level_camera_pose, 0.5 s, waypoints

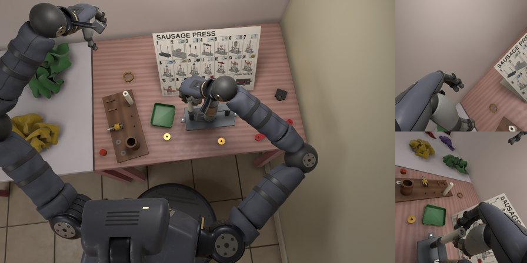R -29 903 363, -3 100 -1, -84 -2 55, 11, tips 15 32 124, 24 58 126, 6 58 125, -10 43 56, -22 42 51. L -302 717 501, 0 100 0, -15 0 -99, 67, tips 15 -6 124, 24 -88 126, 7 -88 125, -10 -41 66, -21 -39 60. Base. Camera 1869, 0 96 27, 100 0 0
R493726341497600499416498555011t500500500i500500500m500500500r500500500l500500500 L425679375500600500485500401067t500500500i500500500m500500500r500500500l500500500 B500500500

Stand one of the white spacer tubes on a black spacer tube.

R493732341497600499416498555000t501514496i499493498m500494497l501499501 L424679375500600500485500401067
